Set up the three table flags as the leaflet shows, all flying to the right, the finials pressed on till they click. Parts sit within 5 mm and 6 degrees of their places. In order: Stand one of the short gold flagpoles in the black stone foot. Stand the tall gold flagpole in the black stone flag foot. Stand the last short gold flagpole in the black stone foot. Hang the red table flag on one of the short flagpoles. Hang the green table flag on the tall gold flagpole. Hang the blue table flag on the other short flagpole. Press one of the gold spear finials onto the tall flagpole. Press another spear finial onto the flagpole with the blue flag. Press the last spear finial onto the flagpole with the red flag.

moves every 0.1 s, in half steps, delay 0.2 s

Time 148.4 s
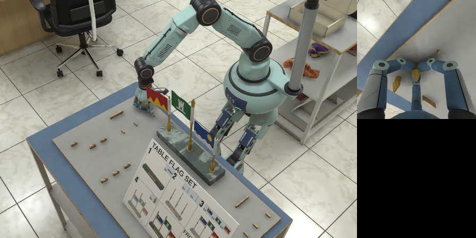C546 R468812564500600500450500413009t500487632i510506632m489506632e528692586

R502460500
R510434495500498500500
R519406490498498498500
R531392489498498496500
R537388490498496496500
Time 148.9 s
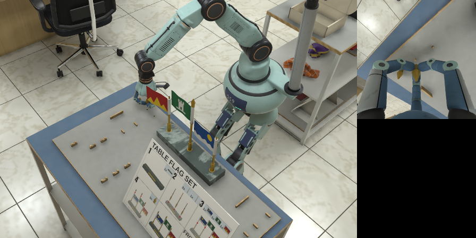C546 R471794563501600499451499413009t500487632i510506632m489506632e536684588

R543386490498496496500
R549386487498496496500
R553392483498492496500
R554394475496490496500
R554398460496486498500
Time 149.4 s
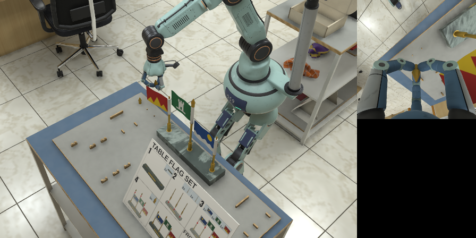C546 R484764560503600497456498410009t500487632i510506632m489506632e554671593

R555404446498482500500
R550416433500478502500
R546424419498476504500
R545430411498474504500
R547438407498474504500
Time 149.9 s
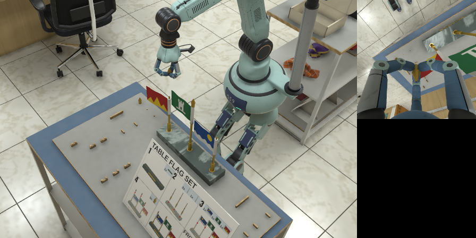C546 R498740543501600495474496404009t500487632i510506632m489506632e567666596

R551446402498472504500
R554454402498472502500
R559462404496474502500
R562470401496474502500
R564482401498474500500
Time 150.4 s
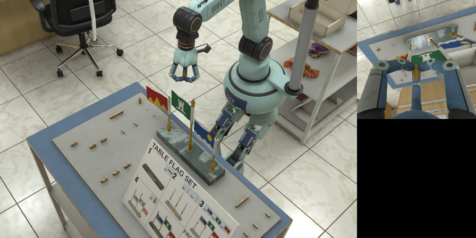C546 R512728519498600494497494400009t500487632i510506632m489506632e568667590

R564494401500476498500
R562510397500478498500
R558528398502480498500
R547548403502484498500
R537568408502486498500
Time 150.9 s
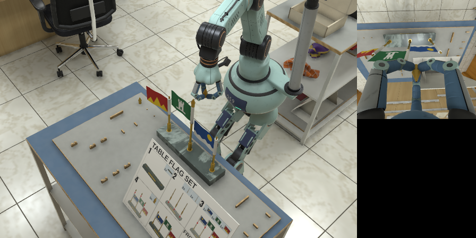C546 R530728493500600495519495402009t500487632i510506632m489506632e567674573

R527574425504490500500
R519568448502494500500
R513554469
R505532489
R500514500500500500500
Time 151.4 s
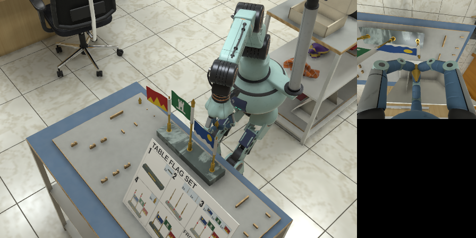C546 R538745475501600498527498404009t500487632i510506632m489506632e566684558

hold
R500502500
hold
hold
hold
Ri484489486m517490485
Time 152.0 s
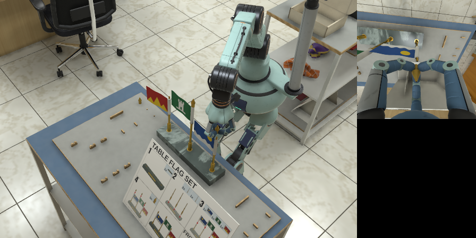C546 R538747475501600498527498404009t500487632i510506632m489506632e566684558

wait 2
R507510505
R513522509
R508522501
R497518492
R491516489
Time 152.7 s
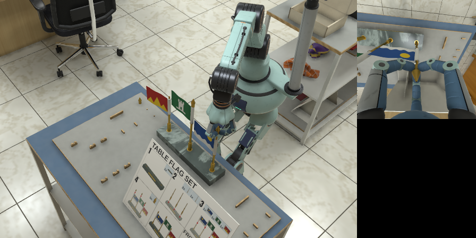C546 R539751476500600498527498404009t500487632i510506632m490506632e567683559

R491514491
R495512494
R498508498
hold
hold
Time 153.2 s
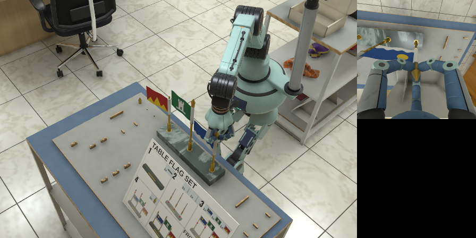C546 R538754474501600498527498404009t500487632i510506632m490506632e565685556

hold
R504502500
R508506499
R506512499
R502518500
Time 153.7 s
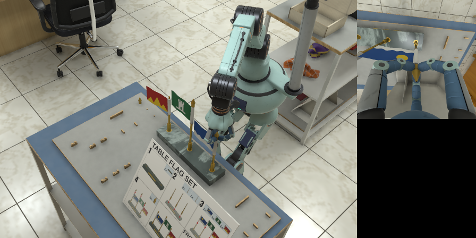C546 R539755473500600498527498404009t500487632i510506632m490506632e566685556

R500522500
R500526500
Ri483490486
hold
hold
R500512498t500510494i486491490m515492490
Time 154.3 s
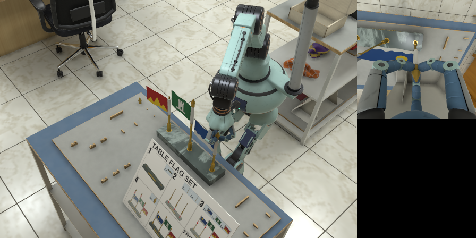C546 R539755474500600497526497404009t500487631i510506631m489506630e566685557

R500502498t500509495i488492491m513493492
R500492498t500508496i489493493m511494493
R500486500t500507496i490494493m510495493
R500486500t500506496m509495494
Ri491495494
Ri492495494m508496494
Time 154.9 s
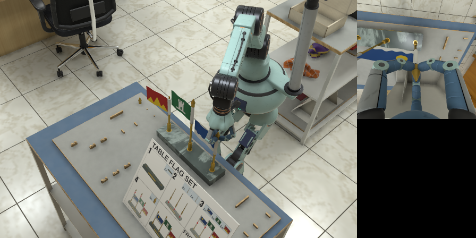C546 R539753474500600498527498404009t500487632i510506632m490506632e566685557

hold
Rt500505497m508496495
Ri493495495
Rm507496495
hold
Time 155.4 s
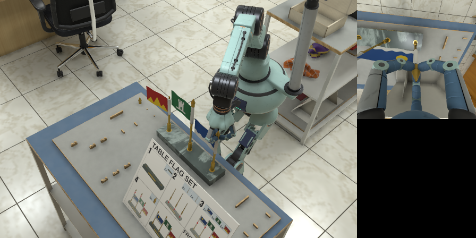C546 R539753473501600498527498404009t500487632i510506632m490506632e566685557

hold
R500504500500496500500
R500508500500494500500
R500508500500492500500
R500506500500492500500
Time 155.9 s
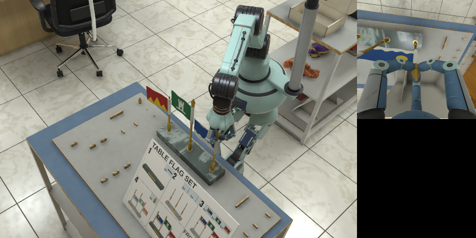C546 R539754473501600498529498404009t500487632i510506632m489506632e566685556

R500504500
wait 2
Rt500502499i496498498m504498498
Rt500500499i499500500m501500500
Rt500498500i502501500m498501500
Rt500496500i504502500m496502500
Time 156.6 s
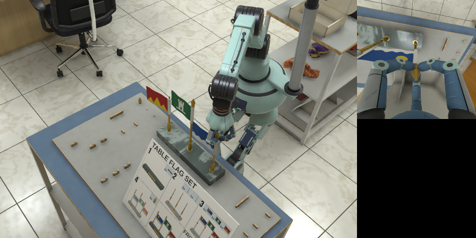C546 R539755473501600498532498405010t500486632i510507632m489506632e566685556

Rt500492500i508504500m492504500
Rt500492500i508504500m493504500
Rt500496500i505503500
hold
hold
hold
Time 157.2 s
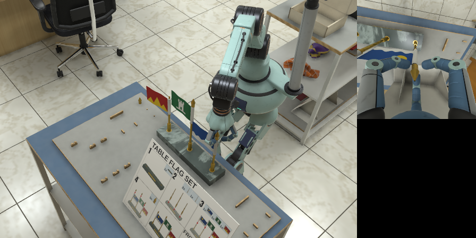C546 R539755473501600498532498405028t500478632i519511632m481511632e566685556

hold
R500494500t500500501
R500484500
R498464502
R499446508500506498500
R498436536500532496500
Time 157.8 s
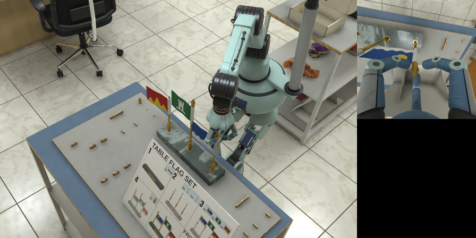C546 R539749474501600498532498405029t500478633i519511632m481511632e566685557

R495432569500560496500
R499442591500574496500
R502454598499580494500
R500470599499582492500
R494484597501584492500
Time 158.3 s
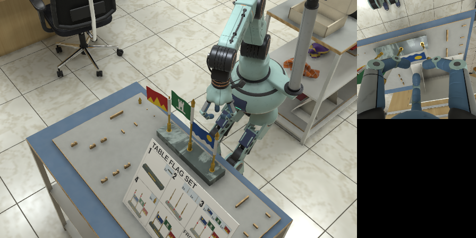C546 R538735492503600495479496402029t500478633i519511632m481511632e569672575

R484502598501586488500
R473518595499588486500
R461532590497588486500
R450542583497584486500
R444548580494580484500
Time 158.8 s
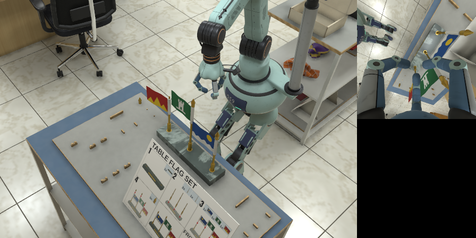C546 R532737518509599488414502448029t500478633i519511632m481511632e575664596

R439552576495578486500
R439552574495576488500
R439552576495576488500
R439552576497578488500
R439554574499580486500
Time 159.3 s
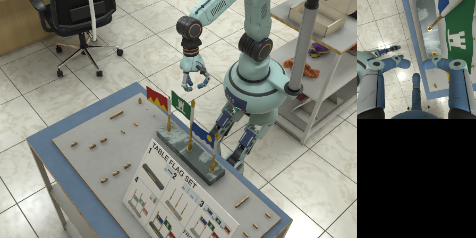C546 R515751538509596475403514519029t500478633i519511632m481511632e576663601

R437558569500580484500
R434560563504580481500
R431560555508578481500
R427560552512576481500
R422560546517574484500
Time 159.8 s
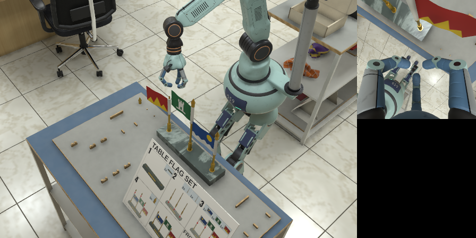C546 R497767556505596471446527580029t500478633i519511632m481511632e565666599

R418560544521570486500
R418560540523568490500
R419560538523564494500
R421560538524562496500
R421564538524562498500
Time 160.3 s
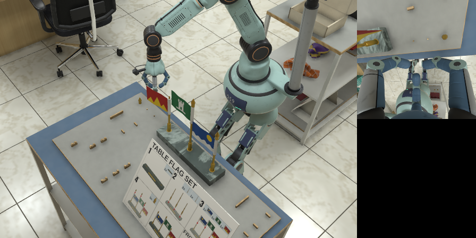C546 R475783568503599486511514598029t500478633i519511632m481511632e544676595

R437562530518550502500
R458556520515534505500
R479540510508518503500
R492524501
R498510498
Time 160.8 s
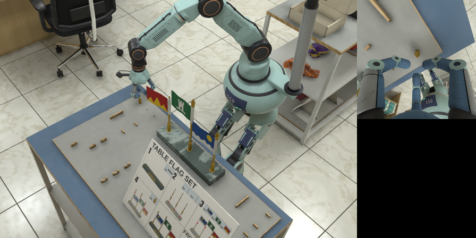C546 R460799575501600500550500587029t500478633i519511632m481511632e530688592

hold
R502500500
hold
hold
hold
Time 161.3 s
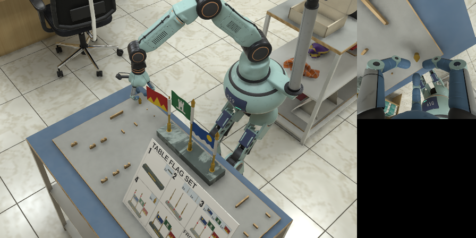C546 R460800575500600500549500587029t500478633i519511632m481511632e529688592

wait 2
R498510500
R496522500
R494534501
R496542500
R498540500
R498534500
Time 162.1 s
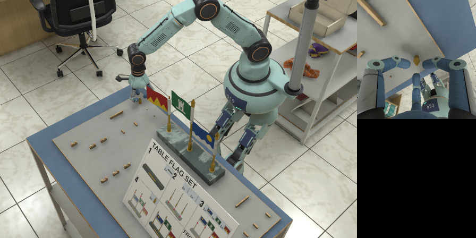C546 R459807575500600500549500587029t500478633i519511632m481511632e526692591

R500524500
R500516500
hold
hold
hold
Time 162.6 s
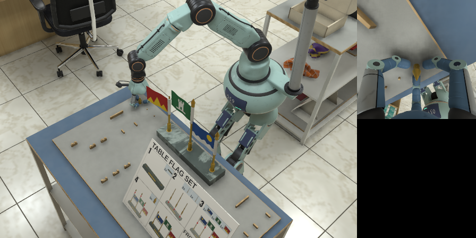C546 R459813575500600500549500587029t500478633i519511632m481511632e524695591

Rt500505500i496498501m504498501
hold
Rt500505499i496497500m504498500
Rt500504500i495497500m505497500
Rt500504500i495497500m505497500
Rt500504500i496497500m505497500
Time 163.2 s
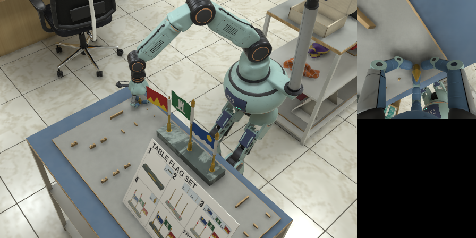C546 R459812575500600500549500587018t500483633i514508633m485509633e524695591

Rt500504500i495497500m505497500
Rt500500499i499499499m502499499
Rt500505496i492496493m508495493
Rt500510492i485492487m515492487
Rt500514490i481490483m518490483
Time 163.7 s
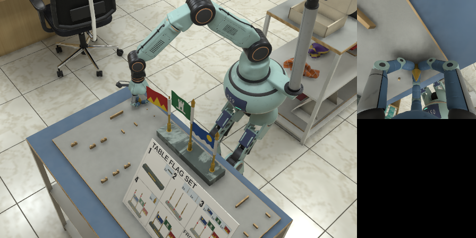C546 R459812575500600500549500587010t500486632i511506633m489506633e524695591

Rt500512491i482490485m518490485
hold
hold
R500494500
R500486500
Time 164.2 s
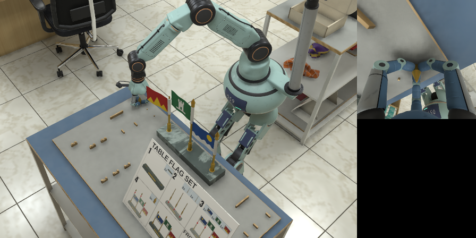C546 R459812575500600500549500587009t500488631i510506632m489506632e524695591

R500470498
R499452492500498502500
R498428478498496504500
R498406464497494506500
R502394456497492508500
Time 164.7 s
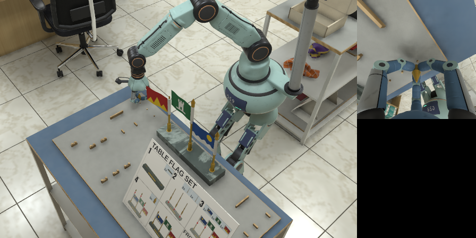C546 R459799572498600499548502588009t500488631i510506632m489506632e528690591

R505390453497490510500
R512390455497490510500
R517390454497490508500
R524392455497490506500
R531396453497488506500
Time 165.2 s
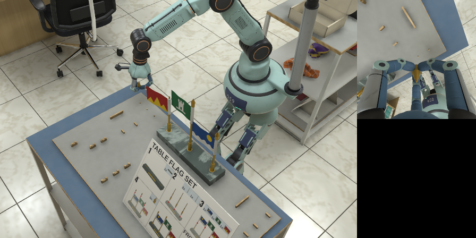C546 R461772561489599496540508591008t500488631i510506632m489506632e543678591

R543410445498484502500
R552424435502480498500
R561446424505476493500
R568462415507472487500
R574468412511470485500
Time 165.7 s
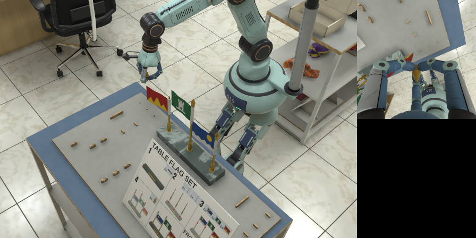C546 R474749545489599494524508597008t500488631i510506632m489506632e555672590

R574474420513470485500
R562492439509476487500
R544508459507482491500
R522516480
R506518495
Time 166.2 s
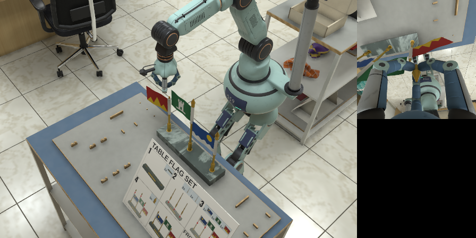C546 R493745526500600503500497600008t500488631i510506632m489506632e556674583

hold
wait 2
R500500498
hold
R500500500
hold
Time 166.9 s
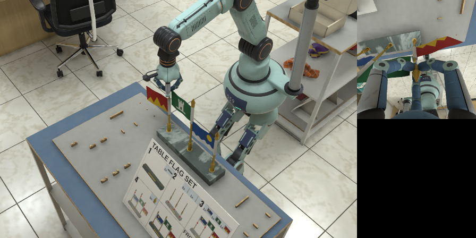C546 R493747526501600503500497600008t500488631i510506632m489506632e556674582

hold
R495510492
R493522487
R497524494
R506518503
R513514509
R513514509
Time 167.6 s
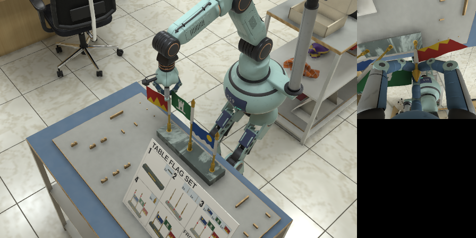C546 R494752525501600503500497600008t500488631i510506632m489506632e555675581

R507512505
R502508500
hold
hold
hold
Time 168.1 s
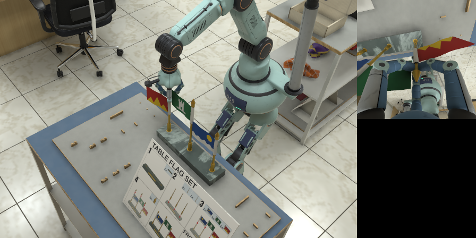C546 R495754526501600503500497600008t500488631i510506632m489506632e556674582

R498502498
R497506494
R499512494
R500518498
R500520500
R500522500
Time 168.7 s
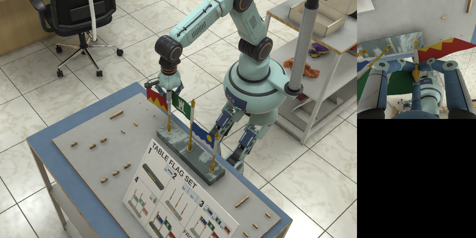C546 R495756525500600503500497600009t500488631i510506631m489506632e556674581

hold
R500522498
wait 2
R498512500t500511493i484491487m516491487
R498502500t500509495i486492490m514492490
R500492498t500508496i488493492m512493492
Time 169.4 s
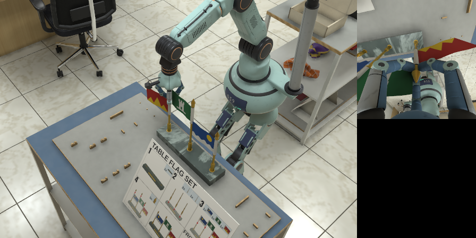C546 R495756525501600503500497600009t500487631i510506631m489506631e556675581

R500486498t500507496i489494492m511494492
R500486500i490494493m510495493
Rt500506496i491495493
R500498500t500506497i491495494m509496494
Rt500505497i492495494
